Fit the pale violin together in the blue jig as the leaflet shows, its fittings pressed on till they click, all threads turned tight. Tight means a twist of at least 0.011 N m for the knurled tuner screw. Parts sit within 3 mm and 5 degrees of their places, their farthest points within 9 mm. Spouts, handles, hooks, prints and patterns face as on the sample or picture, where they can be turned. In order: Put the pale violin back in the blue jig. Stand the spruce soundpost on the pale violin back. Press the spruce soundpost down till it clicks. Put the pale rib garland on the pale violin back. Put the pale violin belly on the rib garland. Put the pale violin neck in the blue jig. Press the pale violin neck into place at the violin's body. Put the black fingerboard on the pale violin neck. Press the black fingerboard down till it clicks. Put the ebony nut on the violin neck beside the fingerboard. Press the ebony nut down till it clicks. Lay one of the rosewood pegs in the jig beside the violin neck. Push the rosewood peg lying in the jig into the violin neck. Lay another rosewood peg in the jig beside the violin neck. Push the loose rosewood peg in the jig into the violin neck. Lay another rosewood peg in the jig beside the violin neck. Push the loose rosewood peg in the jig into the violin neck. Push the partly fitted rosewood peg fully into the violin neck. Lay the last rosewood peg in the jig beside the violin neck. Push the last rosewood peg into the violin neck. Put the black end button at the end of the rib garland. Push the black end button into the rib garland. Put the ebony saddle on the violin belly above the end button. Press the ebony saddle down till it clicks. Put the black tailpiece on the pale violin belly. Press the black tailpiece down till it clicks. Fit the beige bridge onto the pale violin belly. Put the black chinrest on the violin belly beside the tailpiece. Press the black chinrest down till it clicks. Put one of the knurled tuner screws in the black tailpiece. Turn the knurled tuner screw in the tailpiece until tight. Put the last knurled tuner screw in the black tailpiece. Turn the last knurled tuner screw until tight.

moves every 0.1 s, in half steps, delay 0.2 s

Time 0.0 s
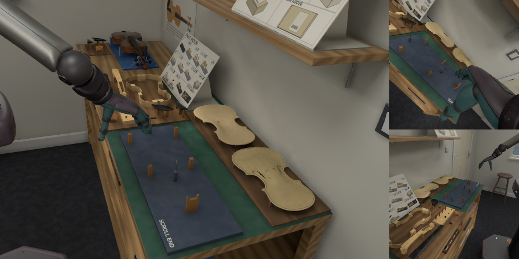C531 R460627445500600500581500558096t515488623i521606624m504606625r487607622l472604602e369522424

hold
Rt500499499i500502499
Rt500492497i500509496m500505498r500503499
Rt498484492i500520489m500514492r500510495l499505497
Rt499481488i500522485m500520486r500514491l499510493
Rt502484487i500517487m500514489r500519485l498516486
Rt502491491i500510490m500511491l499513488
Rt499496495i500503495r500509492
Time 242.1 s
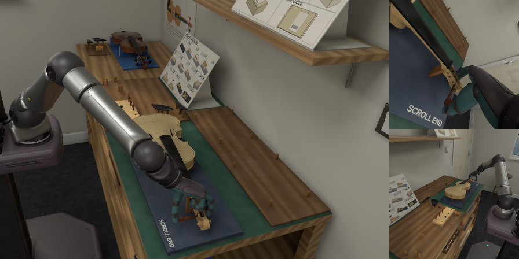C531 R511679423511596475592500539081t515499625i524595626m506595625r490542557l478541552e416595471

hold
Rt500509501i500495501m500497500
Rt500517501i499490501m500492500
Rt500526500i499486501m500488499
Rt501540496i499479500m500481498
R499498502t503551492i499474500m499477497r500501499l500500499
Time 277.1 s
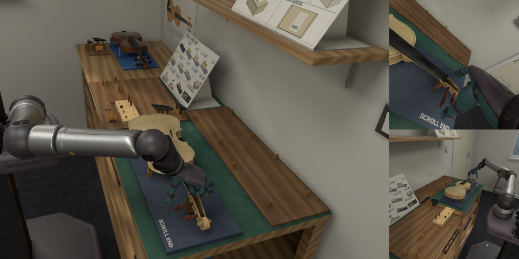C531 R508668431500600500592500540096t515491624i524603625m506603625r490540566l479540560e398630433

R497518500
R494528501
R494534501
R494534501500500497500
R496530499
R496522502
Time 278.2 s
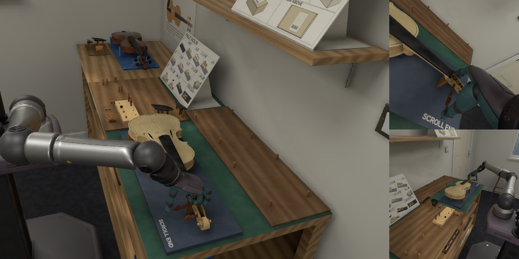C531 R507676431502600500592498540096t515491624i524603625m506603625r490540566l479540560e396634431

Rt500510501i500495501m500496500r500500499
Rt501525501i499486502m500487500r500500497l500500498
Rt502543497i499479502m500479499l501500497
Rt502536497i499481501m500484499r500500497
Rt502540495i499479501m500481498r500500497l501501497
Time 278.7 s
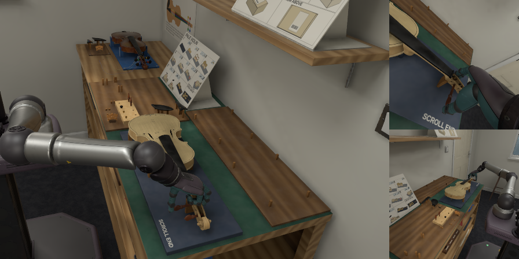C531 R507676431502600500592498540079t515502626i524596626m506596626r490540564l479539558e396634431

Rt501520497i499486501m500488499r500500497l501500498
R497498500t499480498i501501498m500502500r500500502l500500503
Rt499476497i501502498l500500505
Rt499475495i501502497m500503499r500500503l500501503
R499498502t500493498r500500502l500500502
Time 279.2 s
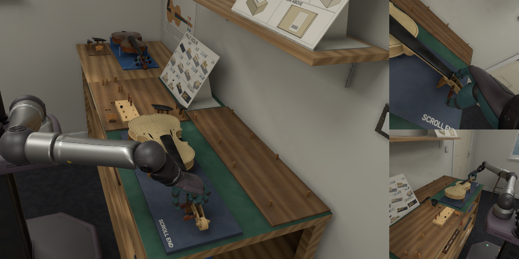C531 R508676431502600500592498540064t516512626i524591626m506591626r490540562l479539557e396634431

Rt500503501r500500502
hold
Ri500500501m500499501
Rt500502500
hold
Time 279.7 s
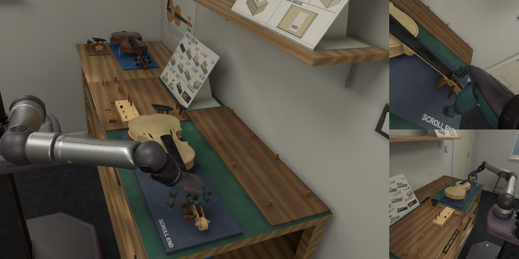C531 R508676431502600500592498540078t515500624i524593624m506593625r490540566l479539560e396634431

hold
R502498501i500497501
R503498503t500509501i499493501m500496500r500500499l500500499
R505498504499500502500t500505500i500495500r500501500
R505498504t500506500i500497500
R505496504t501519499i499491500m500492499r500501498l500500498
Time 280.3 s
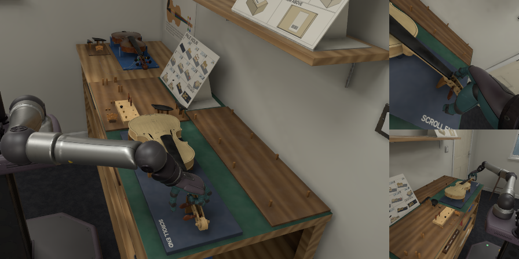C531 R509676431502600500591498540067t515507625i524589626m506589626r490540565l479539559e397634431

R505496504t501529496i499485499m500485497r500500497l501500497
Rt503537491i498479498m500480496
R502498504t503536490i499479497r500500497l501501497
Rt500497500i500497500m500498501r500500502l500500502
Ri500496500m500496501r500499503l500500504
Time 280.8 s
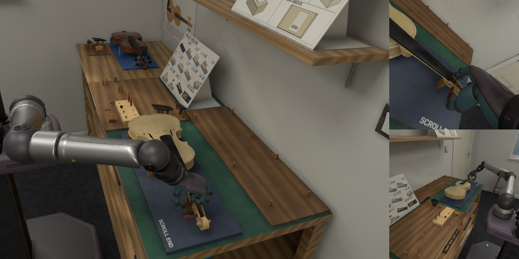C531 R510676432501600500592499540056t515514625i524585625m507585625r490541562l479539556e398634432

R499498502i500496500m500496500
Ri500496500r500500502
Rt499503499i500496500m500497499
hold
Rt499504500i500496500
Rt499505500
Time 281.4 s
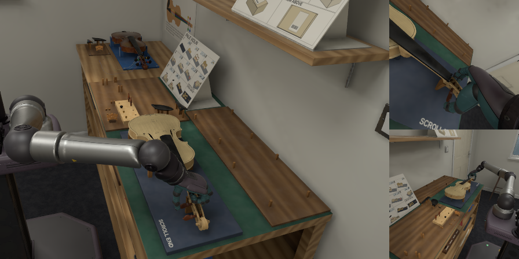C531 R510676432501600500592499540059t515508624i524582625m507582625r490540566l479539560e399634432

Rt500506500
Rt500507500m499497500
hold
Rt500508500
Rt499500500i499503500m500505500
Rt500499500i499505500m500506500
Rt500498500i499505500m500507500
Rt500497500i500504500m500504500
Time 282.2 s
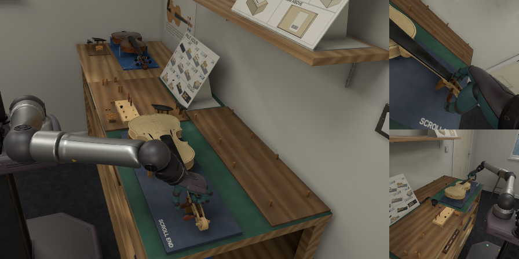C531 R510676432501600500592499540061t515509624i524584626m506585626r490540566l479539560e399634432

Rt500496500
hold
R499496502
R499490502
R499480502
R497466500
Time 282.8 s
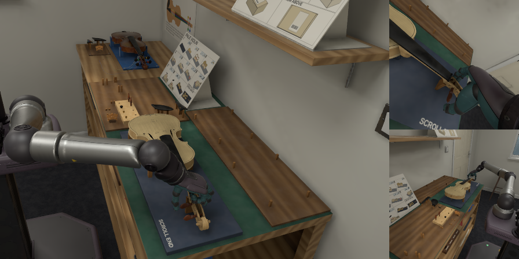C531 R510676432501600500592499540070t515505624i523589626m506590626r490540566l479539560e399634432

R497454500
R497454500
R497460503
hold
R499486502
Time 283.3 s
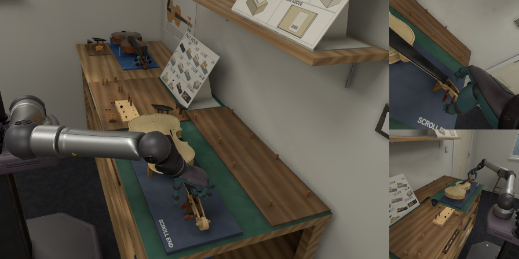C531 R510669432501600500592499540070t515505624i523589626m506590626r490540566l479539560e399630434

hold
hold
hold
hold
R497490500e503498500
R497478500e503486500
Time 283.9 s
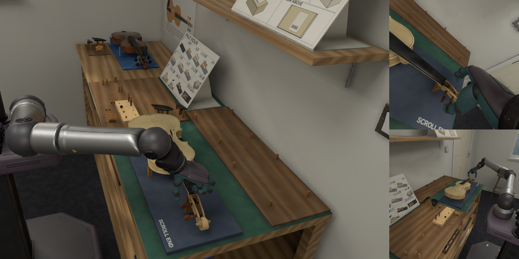C531 R510667432501600500592499540070t515505624i523589626m506590626r490540566l479539560e400629434

R497460500e504470501
R497444500e506454502
R499442502e503450503
R497446503e503450500
R497450503e503450500
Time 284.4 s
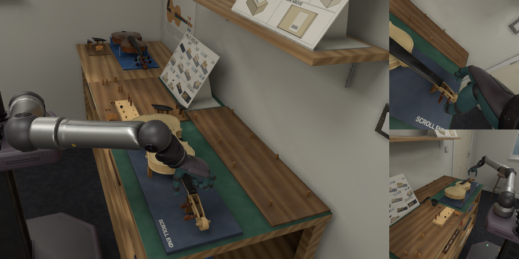C531 R510660432501600500592499540070t515505624i523589626m506590626r490540566l479539560e400623434

R497450500e503452500
R497450500500502500500e503454500
R497452500e503454500
R499454502e503454500
R499452502500500500500e503452500
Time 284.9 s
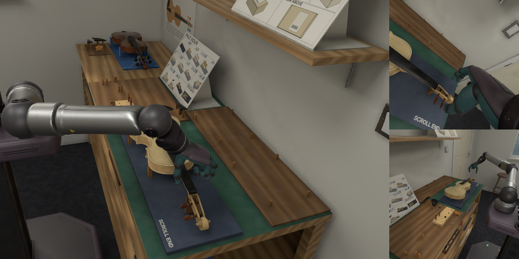C531 R510650432501600500592499540070t515505624i523589626m506590626r490540566l479539560e400614434

R497448503e503450500
R496448502e503450500
R496450502e501452498
R497450500e501452498
R499456502e500454497
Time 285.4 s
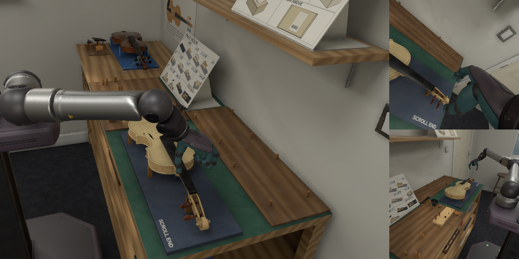C531 R510640432501600500592499540070t515505624i523589626m506590626r490540566l479539560e400604434

R499468502e500464497
hold
hold
hold
hold
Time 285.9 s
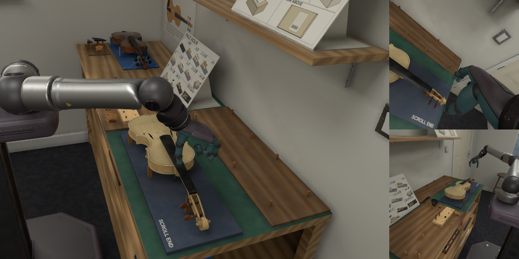C531 R510635432501600500592499540070t515505624i523589626m506590626r490540566l479539560e400597434

R492498514498500499500t500506500i500495500m500494500
R485500529496500499500t500512500i500489500m500488500
R473504553493500497500t500512500i500489500m500488500
R464506576489500494500t500511500i500489500m500488500
R454510602486500492500t500510500i500488500m500487500e436462490
R446514621483498492500t500509500i500488500m500488500e436452497
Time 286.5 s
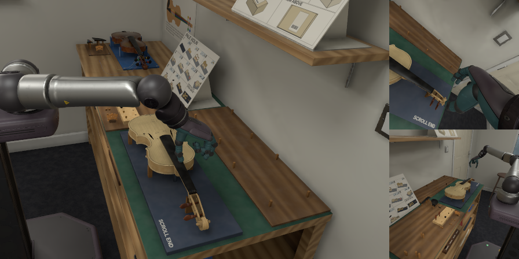C531 R508635437502600497592499540047t515516624i523578626m506578626r490540566l479539560e394594432

R439516633483498492500t500509500i500494500m501494500e441440506
R438518638482498491500t500503500i500496500m501497500e449428518
R437518639482498491500t500501500e461418530
R436520641482498491500t501506498i500495498m500496498r500500499l500500499e471408543
R436518641483500489500t500502500i500499500m500500499r499500500e482402557
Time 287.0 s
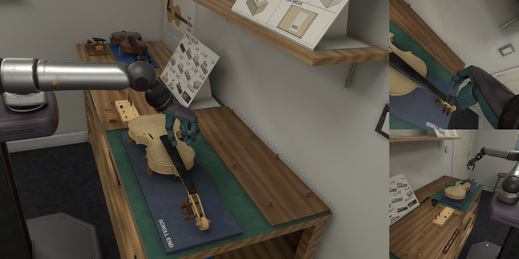C531 R498638460508599485592499540023t515527625i523565626m507565626r490540566l479539560e383582434

R436520641483500489500
R437520639483500492500
R437518639483498492500e513400595
R437518639483498492500e522414597
R435518638482498491500e531432592
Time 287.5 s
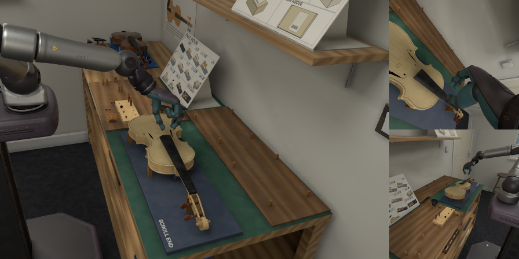C531 R486642487515595473591498541020t515529625i523564626m507565625r490540566l479540559e382561449

R437520636482500491500e544448589
R438518638483500489500e558462585
R439518636483500489500e569472586
R439516636483500489500e581482591
R439518636483500489500e592492600
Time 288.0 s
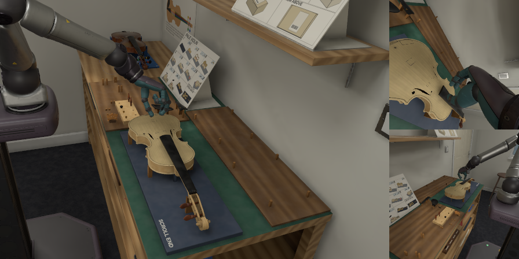C531 R474646514521590461591497542020t515529625i523564626m507565625r490540566l479540559e391550467

R439518636482500491500e600502609
R438518638482500491500e606514621
R438518638482498491500e605524631
R437518636480498489500e600534644
R437518636480498489500e591542655
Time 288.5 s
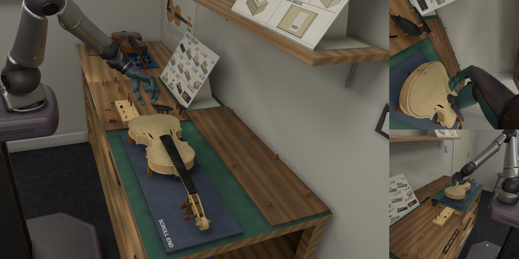C531 R463649541526583451591496542020t515529625i523564626m507565625r490540566l479540559e411551488

R435518638480498489500e576550664
R435518638480498489500e561558670
R435522635482498491500e541564672
R436528634482500491500e526570672
R439540630482500491500e500566675
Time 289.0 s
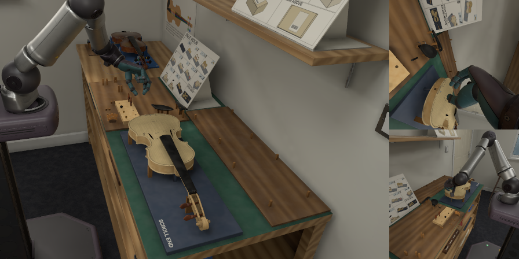C531 R452653568532573440590496544020t515529625i523564626m507565625r490540566l479540559e426561520

R440552626482500491500e476564676
R443568619485498490500e453562673
R446580608486498492500e447570658
R455584595488498493500e441568640
R463580578489498494500e446568615
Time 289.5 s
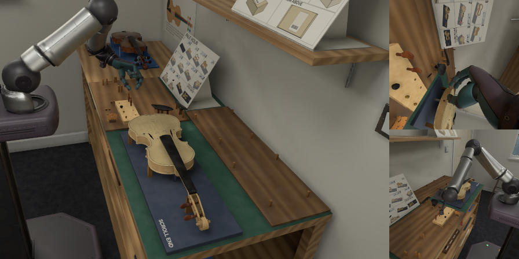C531 R441662594536564432590496544020t515529625i523564626m507565625r490540566l479540559e423574554

R472566557492498494500
R480548538495498496500
R488528521
hold
hold
